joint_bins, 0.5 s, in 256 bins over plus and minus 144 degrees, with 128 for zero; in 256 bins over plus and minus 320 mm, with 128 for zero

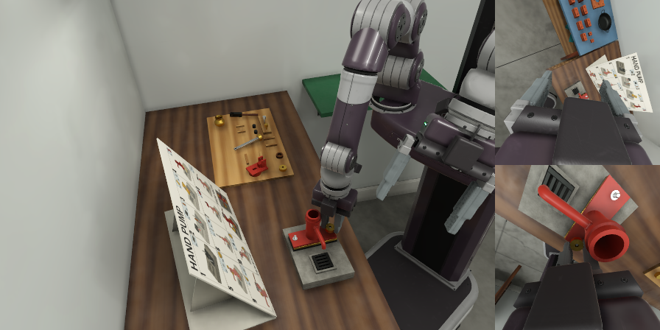R joints -16 24 37 96 0 22 -3, 404 -90 64, 0 0 -100, 34 -94 0, 23. L joints -6 10 -5 103 0 41 36, 518 142 402, 51 -5 -86, 42 -86 30, 94. Torso joints 693. Base. Camera 909 292 815, -43 -62 -66, -77 63 -8

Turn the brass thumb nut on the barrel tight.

127 129 128 127 128 129 182 0 128 128 128 128 128 128 128 255 128 128 128 128
